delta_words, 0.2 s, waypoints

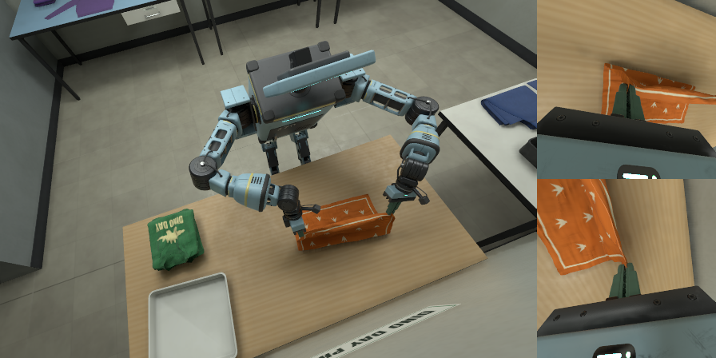R 57 964 290, 22 92 -31, 18 -35 -92, 2. L 424 968 373, -17 90 -40, -95 -25 -16, 3. Base. Camera 1131, -6 87 49, 100 7 0

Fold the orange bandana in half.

R right 4 up 17 near 21 tipaway 0 close 2 L right 4 up 16 near 22 tipright 1 open 2
